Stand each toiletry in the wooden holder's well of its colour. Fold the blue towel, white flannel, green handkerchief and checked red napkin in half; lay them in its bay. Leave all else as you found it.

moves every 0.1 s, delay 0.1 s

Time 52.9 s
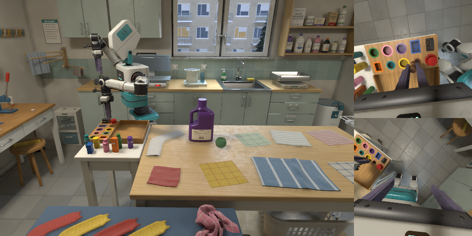C522 R339579698500600500451500587128e325527771 L376649616500600499501501600020e443584581

L502513508
L501511503
L500507501
L500504500
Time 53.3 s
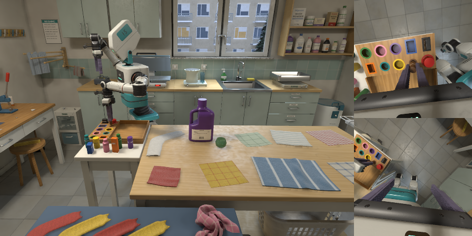C522 R339579698500600500451500587128e325527771 L377654619500600500501500600020e441586581

hold
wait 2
L500501500
L501503500
L501504500
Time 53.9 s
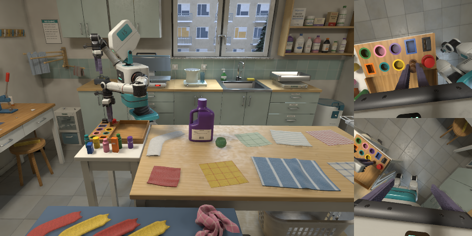C522 R339579698500600500451500587128e325527771 L377655619500600500501500600020e441586581

L501505500
L501505500
L501505500
L500505500
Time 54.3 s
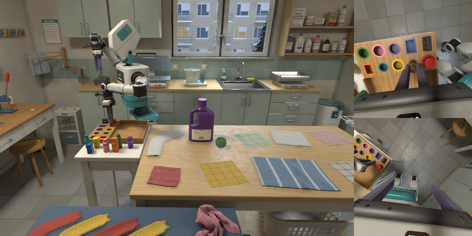C522 R339579698500600500451500587128e325527771 L378657619500600500501500600020e441587581

L500505500
L500505500
L500506500
L499506500
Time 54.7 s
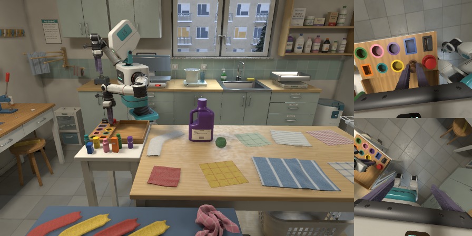C522 R339579698500600500451500587128e325527771 L378660620500600500501500600020e441588581

L500505500
L500505500
L500505500
L500503500
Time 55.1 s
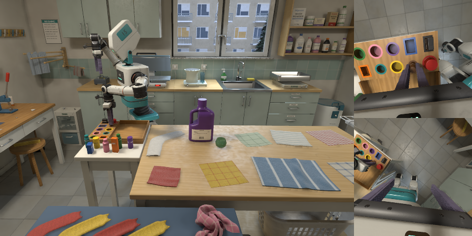C522 R339579698500600500451500587128e325527771 L378662619500600500501500600020e441588581

L500500500
hold
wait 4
L500500500500500500509
hold
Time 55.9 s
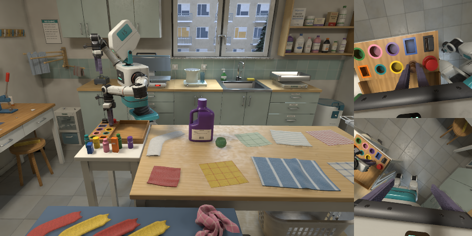C522 R339579698500600500451500587128e325527771 L378662619500600500501500600020e441589581

hold
hold
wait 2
L500495500
L500488500
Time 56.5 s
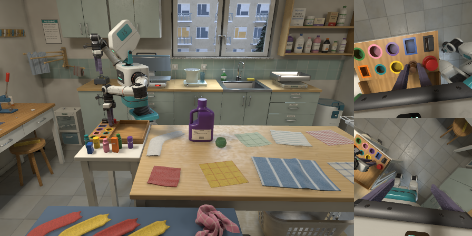C522 R339579698500600500451500587128e325527771 L378662619500600500501500600029e441589581

L500479500500500501500
L500472499
L500469496500502500500
L499472490500505500500
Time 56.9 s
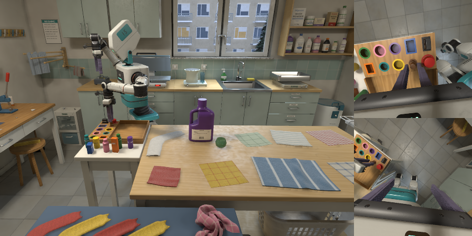C522 R339579698500600500451500587128e325527771 L378654619499600500501500600029e442586581

L498484480500510499500
L497495471500514499503
L496500466500516500500
L496500465499517500500
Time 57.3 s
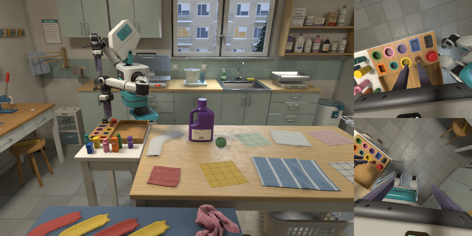C522 R339579698500600500451500587128e325527771 L377646611500600500515500599029e446585581

L497500466499518500500
L496500466500517500504
L496500466499517500500
L496500466499517500500
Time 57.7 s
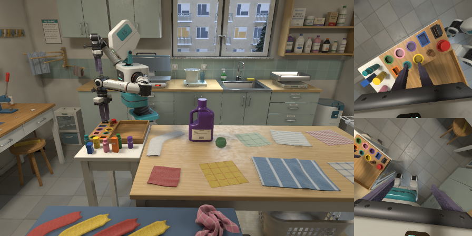C522 R339579698500600500451500587128e325527771 L375646596500600501540499592033e449586582

L496500466499517500500
L496500466499517500500
L497500467499517500500
L496500467499518500503e495496500
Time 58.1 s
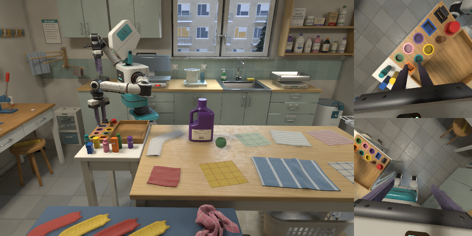C522 R339579698500600500451500587128e325527771 L373646580500600500563500578033e448586582

L496500466500518500500
L496499466500517500500
L496500466499517500500
L496500466499517501500
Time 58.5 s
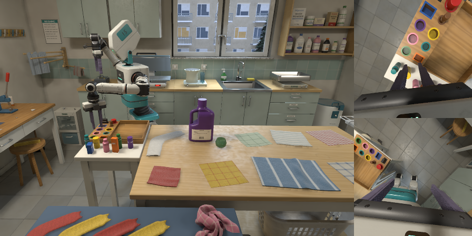C522 R339579698500600500451500587128e325527771 L372646565500600501581499559036e445585581

L497500467499517500500
L497500467499517500500
L496500466499517500503
L496501467499517500500
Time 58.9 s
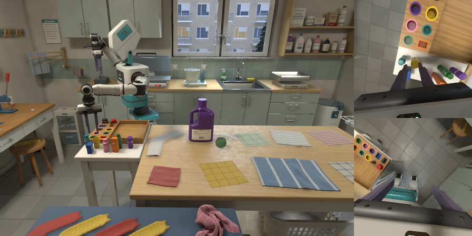C522 R339579698500600500451500587128e325527771 L370646550500600501593500535036e439585580

L497504473499515500500
L498507479499512500500
L498510487499507500500
L498513493
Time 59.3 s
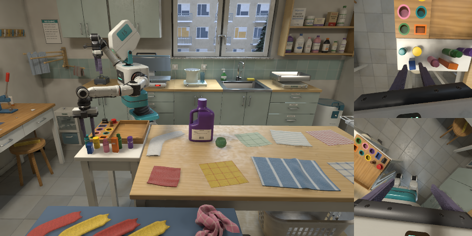C522 R339579698500600500451500587128e325527771 L369647538500600501599500514039e431585580

L499512497
L500508499
L501504500
hold
